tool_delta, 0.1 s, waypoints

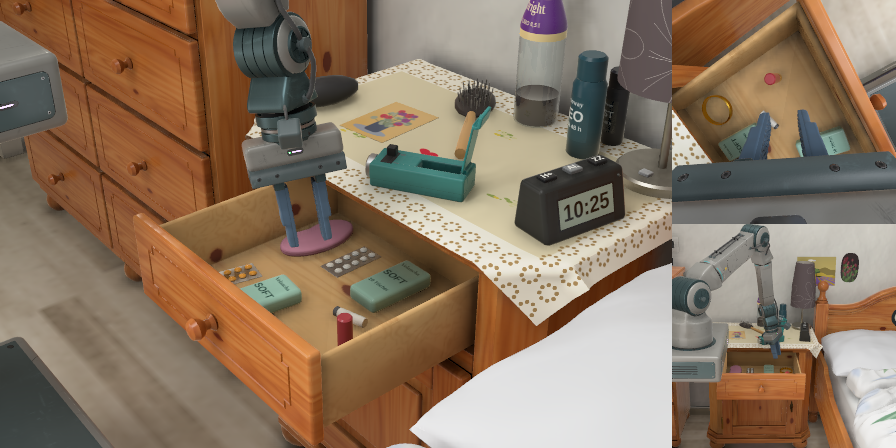R -46 561 947, 15 97 -17, -97 11 -21, 29. Camera 734, -1 50 86, 100 2 0

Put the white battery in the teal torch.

R479488518508499467497
